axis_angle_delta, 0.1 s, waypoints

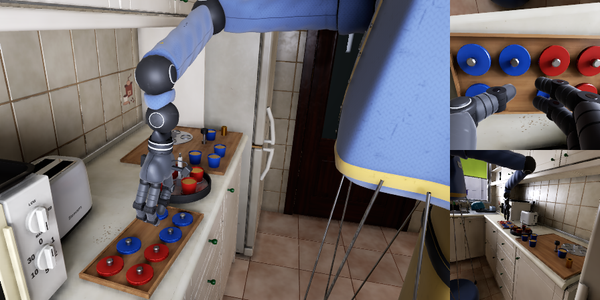R 584 167 987, 8 5 -100, -5 100 4, 25, tips 0 -25 176, 15 24 178, -15 23 178. Base. Camera 155 759 1462, 35 -86 -38, -92 -39 4

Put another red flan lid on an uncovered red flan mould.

position: -3.0 5.4 -0.9; rotation: 0.01 -0.07 -1.00 6.6; gripper: 2.6; thumb: 0.0 0.0 0.0; index: 0.0 0.0 0.0; middle: 0.0 -0.1 -0.1
base: 0.0 0.1 0.0
